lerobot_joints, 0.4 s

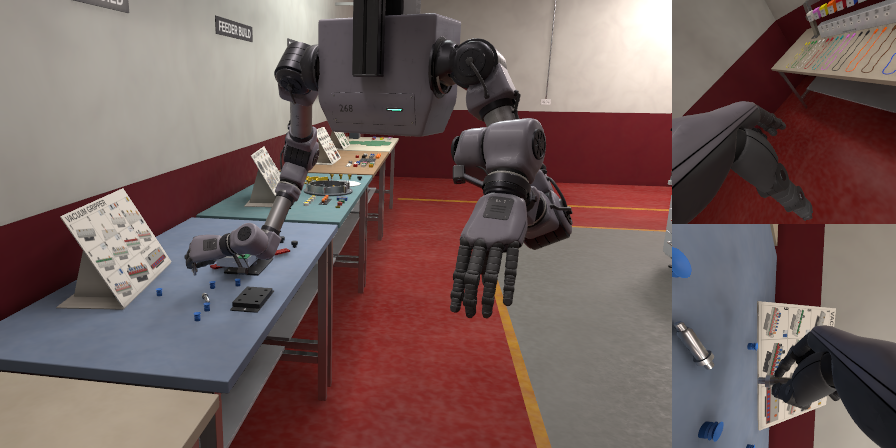R joints -47 23 86 -64 -65 80, 71 -577 93, -36 -74 -57, 82 -54 20, 1, tips 16 35 124, 21 57 126, 5 44 66, -12 42 59, -27 39 53. L joints 10 30 120 26 -90 14, 498 375 335, 0 0 -100, -100 0 0, 96, tips 15 12 123, 26 -105 124, 5 -106 125, -16 -106 122, -40 -102 103. Torso joints 689. Base. Camera 1237 571 615, -84 -48 -24, -50 87 1
{"right_j1.pos": -47.2, "right_j2.pos": 23.0, "right_j3.pos": 85.7, "right_j4.pos": -63.9, "right_j5.pos": -65.4, "right_j6.pos": 80.2, "right_grip.pos": 1, "right_thumb_x.pos": 15.7, "right_thumb_y.pos": 35.0, "right_thumb_z.pos": 124.4, "right_index_x.pos": 21.3, "right_index_y.pos": 57.3, "right_index_z.pos": 125.7, "right_middle_x.pos": 5.0, "right_middle_y.pos": 43.9, "right_middle_z.pos": 66.4, "right_ring_x.pos": -11.6, "right_ring_y.pos": 41.6, "right_ring_z.pos": 59.1, "right_little_x.pos": -27.4, "right_little_y.pos": 39.0, "right_little_z.pos": 53.4, "left_j1.pos": 10.1, "left_j2.pos": 29.5, "left_j3.pos": 120.0, "left_j4.pos": 26.0, "left_j5.pos": -89.7, "left_j6.pos": 14.2, "left_grip.pos": 100, "left_thumb_x.pos": 15.0, "left_thumb_y.pos": 12.0, "left_thumb_z.pos": 123.1, "left_index_x.pos": 25.9, "left_index_y.pos": -105.5, "left_index_z.pos": 124.4, "left_middle_x.pos": 5.0, "left_middle_y.pos": -106.2, "left_middle_z.pos": 125.3, "left_ring_x.pos": -16.1, "left_ring_y.pos": -106.3, "left_ring_z.pos": 121.7, "left_little_x.pos": -39.7, "left_little_y.pos": -102.0, "left_little_z.pos": 103.2, "t1.pos": 689.2, "forward.pos": 0.0, "left.pos": 0.0, "turn_left.pos": 0.0}

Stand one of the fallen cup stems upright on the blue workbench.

{"right_j1.pos": -40.3, "right_j2.pos": 19.8, "right_j3.pos": 72.2, "right_j4.pos": -70.4, "right_j5.pos": -60.7, "right_j6.pos": 86.6, "right_grip.pos": 0, "right_thumb_x.pos": 16.8, "right_thumb_y.pos": 42.1, "right_thumb_z.pos": 122.4, "right_index_x.pos": 20.3, "right_index_y.pos": 50.4, "right_index_z.pos": 122.7, "right_middle_x.pos": 5.0, "right_middle_y.pos": 44.3, "right_middle_z.pos": 66.2, "right_ring_x.pos": -11.5, "right_ring_y.pos": 42.0, "right_ring_z.pos": 59.0, "right_little_x.pos": -27.7, "right_little_y.pos": 38.9, "right_little_z.pos": 53.3, "left_j1.pos": 10.1, "left_j2.pos": 29.5, "left_j3.pos": 120.0, "left_j4.pos": 26.1, "left_j5.pos": -89.7, "left_j6.pos": 14.3, "left_grip.pos": 100, "left_thumb_x.pos": 15.0, "left_thumb_y.pos": 11.9, "left_thumb_z.pos": 123.1, "left_index_x.pos": 25.9, "left_index_y.pos": -105.4, "left_index_z.pos": 124.4, "left_middle_x.pos": 5.0, "left_middle_y.pos": -106.2, "left_middle_z.pos": 125.3, "left_ring_x.pos": -16.1, "left_ring_y.pos": -106.3, "left_ring_z.pos": 121.7, "left_little_x.pos": -39.7, "left_little_y.pos": -102.0, "left_little_z.pos": 103.2, "t1.pos": 689.3, "forward.pos": 0.0, "left.pos": 0.0, "turn_left.pos": 0.0}
